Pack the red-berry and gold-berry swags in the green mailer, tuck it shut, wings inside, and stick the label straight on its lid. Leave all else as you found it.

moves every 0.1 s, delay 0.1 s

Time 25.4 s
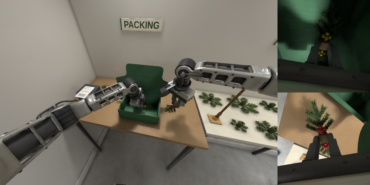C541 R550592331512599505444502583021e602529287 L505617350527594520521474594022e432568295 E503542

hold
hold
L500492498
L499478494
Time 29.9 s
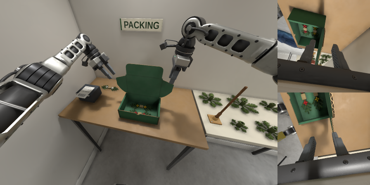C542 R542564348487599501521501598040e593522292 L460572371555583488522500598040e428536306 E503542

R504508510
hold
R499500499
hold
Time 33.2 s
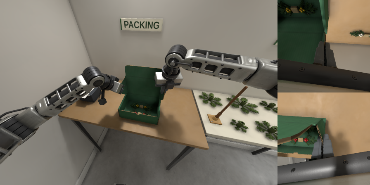C541 R532580343502597526600498500002e593528293 L476585353526576560409498542002e405567283 E503542

R492508490515517501500 L506510492513483493500
R494511488519508498500 L501513491518492494500
R496514486522502496500 L498516491522498495500
R497516486523500495500 L497518492524501495500
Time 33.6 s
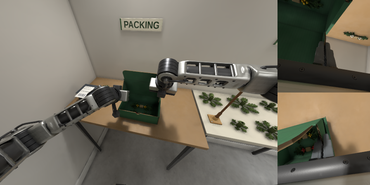C542 R528583339511588545597501474002e591530294 L478589349515560579401502517002e408577276 E503542

R498516489522499495500 L497517494522501496500e489513466
R498513492518499496500 L498514495518500497500
R499508495511500498500 L499509497511500499500
R499503498 L500504499504500500500
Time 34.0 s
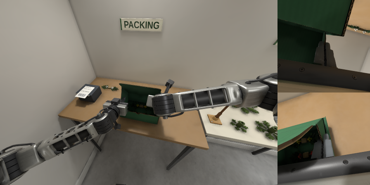C541 R528590334516569571597502476002e589536295 L477595346519531593402503519002e403583261 E503542

hold
hold
R499500500500499500540
R499500500500499500540
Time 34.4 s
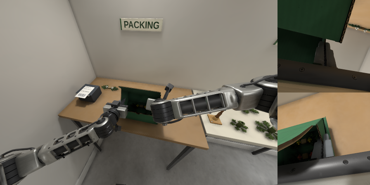C542 R527591333517566573597502475002e588538295 L477596345519527594402502519002e403584259 E503542

R500500500500500500540
R501500500500500500513
hold
hold
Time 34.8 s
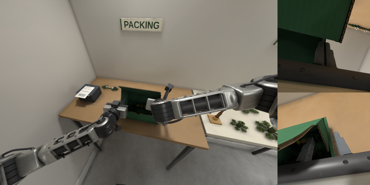C541 R527591333517566573597502476048e588538295 L477596345519527594402502519002e403584260 E503542

hold
R499494494e498496501
R497487486e497488503
R503478481497495496500e502472501
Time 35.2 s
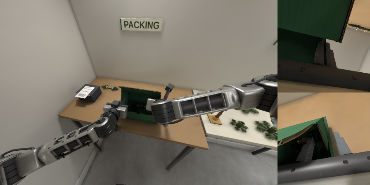C542 R527589331517566573597502476048e588537295 L477596345519527594402502519002e403584259 E503542

R515472480493489489500e514462494 Le501502500
R526469486489483483500e527460484
R531468496487479480500e533463476
R529469510486477480500e532471473
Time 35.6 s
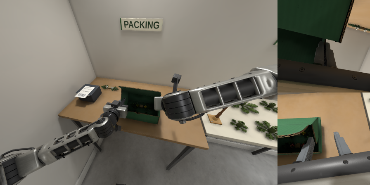C542 R534577325516571568598483496048e594523292 L477596345519527594402502519002e403584259 E503542

R523471524486476481500
R512474532486475481500
R501474535486474482500
R483479528486473483500
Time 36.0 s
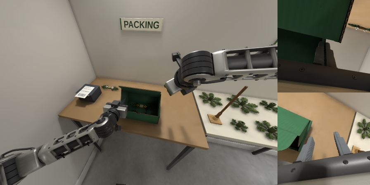C541 R542564335514580558584459536048e603511283 L477596345519527594402502519002e403584260 E503542

R465485517487472483500
R454491506487472484500
R451494499487472486500
R452497496488473488500
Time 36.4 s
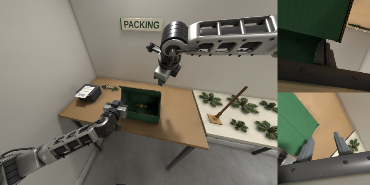C542 R527558341513588546551454573048e590505291 L478596345519527594402502519002e403584260 E503542

R454500494490475490500
R460506492494483493500
R468511489498493497500
R477518487
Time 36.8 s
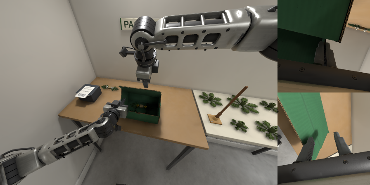C541 R508559338512591539520460589048e572504297 L477596345519527594402502519002e403584260 E503542

R484524486e488505504
R490529491 L500500500500500500500
R496533501
R501534510
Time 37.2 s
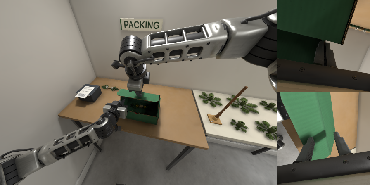C541 R502569333512591539520460589048e566506299 L477597346519527595402503519002e403584259 E503542

R504532516
R504526514
R502520508
R502513503
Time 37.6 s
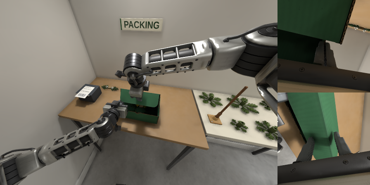C542 R503581338512592538520460589048e565513301 L477596346518527595402502519002e403584259 E503542

hold
hold
L502499500500501500526
hold
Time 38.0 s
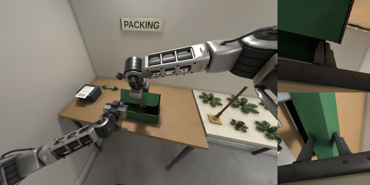C541 R503582338512591539520460589048e565514301 L477596346518527595402502519002e404584259 E503542

hold
L500500500
hold
L498498492
L495494480
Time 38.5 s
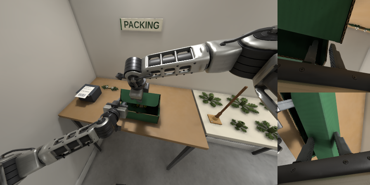C541 R503582338512591539520460589048e565514301 L477596345519527594402502519028e403584259 E503542

R501504499502500499500 L486493471502500506500
R501508497505500499500 L475493466504499514500e475485481
R500512494510501498500 L463496472506499522500e470477483
R500516492515501496500 L455501485508499529500e469473485
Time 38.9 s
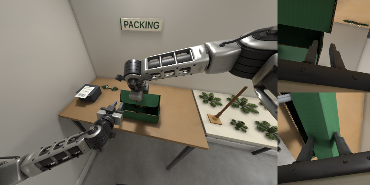C541 R503584337512590542519456588049e564515301 L471594334516526595402492519028e396581253 E503542

R499518492517500495500 L451506498508499533500e474473490
R499519493518500496500 L450509508507498533500e479474495
R500519494517500496500 L450511515506497533500
R500517495516500496500 L451510519505496534500
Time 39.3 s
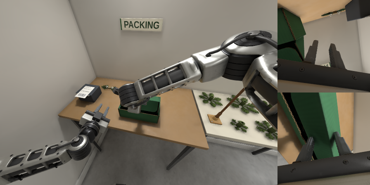C541 R502590334517576562517436575049e557517302 L451595331504520598416447514028e385569248 E503542

R500512495504500499500 L451508519504496534500
R499508494487500503500 L451506519503495533500
R500504495477500505500 L452505519501495533500
R499504495473500506500 L452505519500494533500
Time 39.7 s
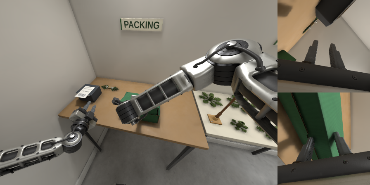C541 R502596331518573566516432572048e554520302 L430599339490512599452412506028e381562248 E503542

R499505495474500506500 L456504517500494530500
R498508495478500506500 L462503515499494526500
R499510496485500504500 L475502510498496517500
R499512497493500502500 Le499496504
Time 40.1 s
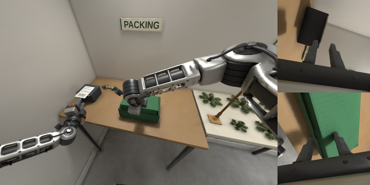C542 R501598329511593535521463591048e562522302 L410601347478505597495400505028e380560249 E503542

R500513498497500500500
R500512499
R500511500 L500501500500500500500
R500510500
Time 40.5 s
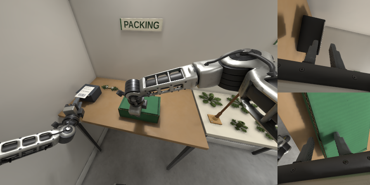C541 R501602328510595529521469593048e563525302 L408601348476505597501400506028e379559250 E503542

R500506501
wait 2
L500500500
hold
R500496500 L499500505
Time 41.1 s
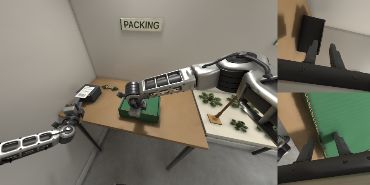C541 R501604329510595529521469593048e562526303 L408601348476505597501400505028e379559250 E503542

R500487499 L497501512
R501474504 L496501518
R503464512 L495500519
R504462517 L496500518
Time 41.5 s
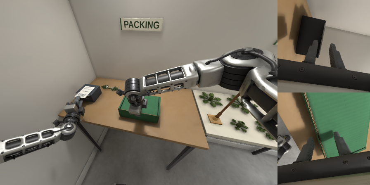C542 R501599329510595529521469593048e563523302 L407601352476505597501400505028e380560252 E503542

R504467518 L497501515
R503479513 L498501510
hold
hold
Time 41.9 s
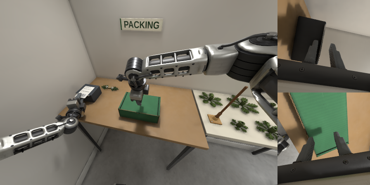C542 R503585336510595529521470593048e565517301 L406601358476505597501400505028e382562254 E503542

hold
hold
R500500500500500500460 L499500500500500500472
R500500500500500500460
R500500500500500500467 L500500500
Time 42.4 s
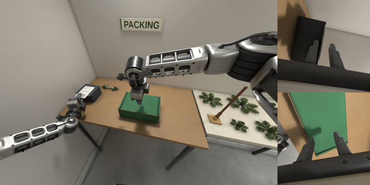C542 R503585336510595529521470593034e565517301 L405601359476505597501400505010e382562254 E503542

hold
hold
L500494499
L501485497
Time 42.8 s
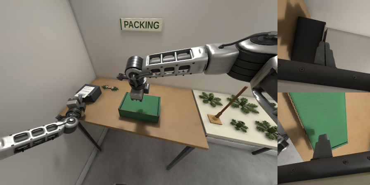C542 R503585336510595529521470593000e565517301 L405601359476505597501400505000e382562254 E503542

L515483492
L533485488501500500500
L549490486
L556494486501500500500e518523511
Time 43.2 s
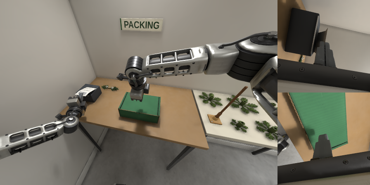C541 R503585336510595529521470593000e565517301 L412595356476505597501400505000e382561254 E503542

L559495485501500500500e523527513
L560493486e527529514
L560491486501500500500e531530514
L559489486502500499500e536529514
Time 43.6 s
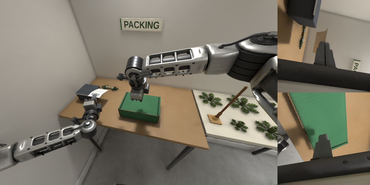C542 R503585336510595529521470593000e565517301 L437592349476504597501400504000e391573259 E503542

L559491485e540528513
L560492485501501500500e545526513
R500501506498500501500 L560496486501501500500e548524511
R501501514494500503500 L560499486e552521509
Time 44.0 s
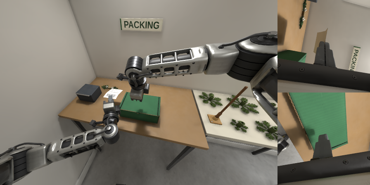C542 R503585336510595529521470593000e565517301 L463588343477502597500400502000e408585265 E503542

R503502522491499504500 L560503486501500500500e554518507
R504503528488499505500 L559506486e554514504
R503506529487499505500 L549511488501501500500e546510500
R502510527489499505500 L536516491e533506497
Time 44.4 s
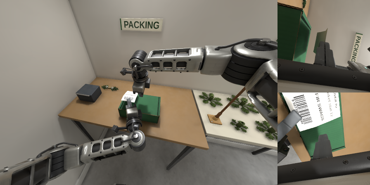C542 R504586345505599516521483596000e564521302 L489589337476501597500400501000e432593268 E503542

R502516520493499503500 L522518495
R502520512 L512517497
R501520506 L505512499500500500500
R500517502
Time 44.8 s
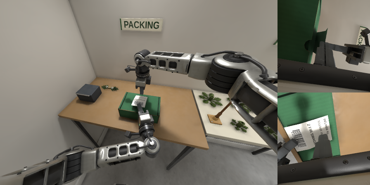C542 R505592353500600504521496598000e558528303 L500596334477500597500400500000e442595267 E503542

R500511500
R500505500
hold
hold
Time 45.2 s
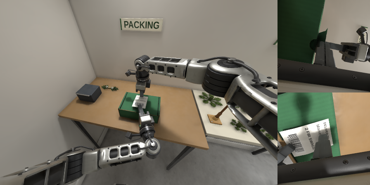C542 R505597354500600505521495598000e557530303 L501597334477500597500400500000e443595266 E503542

R500511500 L500497500500500500520
R501521500 L500495499
R500517500 L500495495
L500499488
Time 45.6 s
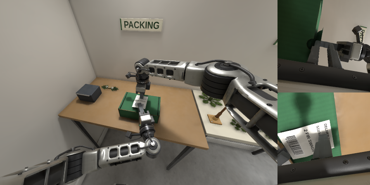C541 R505602354500600505521495598000e557533303 L501596334477500597500400500020e443595267 E503542

L500499479
R500505500 L496499475
R500498500 L485497480
R500491497 L473494488e473499496
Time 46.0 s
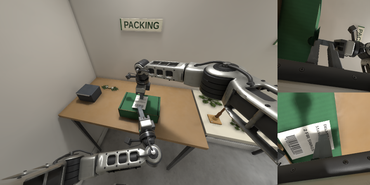C541 R505602354501600505521495598000e556533303 L500595326477500597500400500020e441597263 E503542

R496490481 L465491496e466495500
R493495467 L464489501e464492500
R495507474 L469490504
R498515491 L476493505
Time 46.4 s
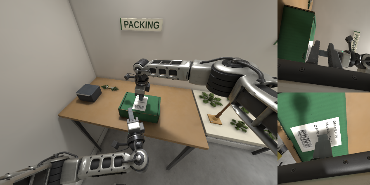C541 R503599346500600505521495598000e561530303 L487592323477500597500400500020e428595262 E503542

R499513499 L486497504
hold
R500498500
R499491497
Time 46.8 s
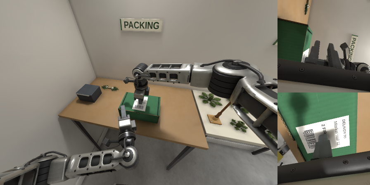C541 R503602344501600506521494598000e562532303 L480590325477500597500400500020e421593262 E503542

R496490482
R493495469
R495507476
R498516492e499504500
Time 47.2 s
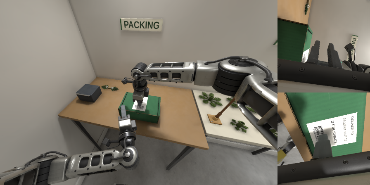C541 R501599337500600505521495598000e564529302 L480590324477500597500400500020e421593261 E503542

R500514499
L500500500
hold
hold
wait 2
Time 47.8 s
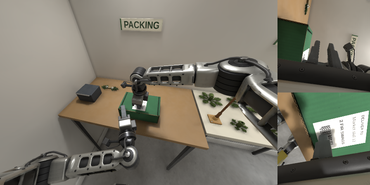C541 R501602335500600505521495598000e564529303 L480590324477500597500400500020e421593262 E503542

L500501501
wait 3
R501490499499500500540 L494495502500500500540
R505474497499500500540 L487490504
R518460488500500500540 L480484505
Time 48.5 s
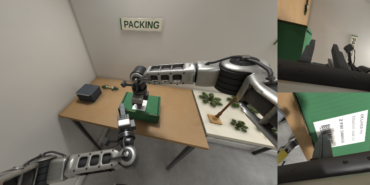C542 R501599334501600504521495598015e564529302 L478588325477500597500400500055e421593261 E503542

R531458478500500500529 L478482504
R535463476 L479482504
R530470479500500500500 L483486504
R517483487 L490492503e490492503
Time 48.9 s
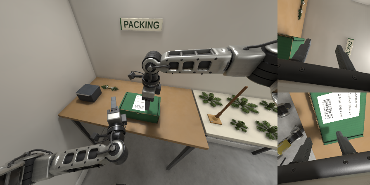C541 R513583325500600505521495598060e578519299 L470581327477500597500400500060e412589262 E503542

hold
hold
hold
hold
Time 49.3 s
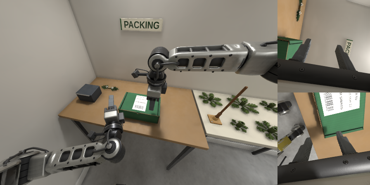C542 R516580323500600505521495598060e583516297 L468580327477500597500400500060e410587262 E503542

hold
R500500500
hold
hold
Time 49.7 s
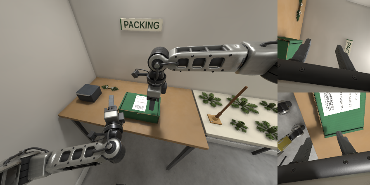C542 R516580323501600505521495598060e583516297 L468580327477500597500400500060e410587262 E503542

hold
hold
hold
hold
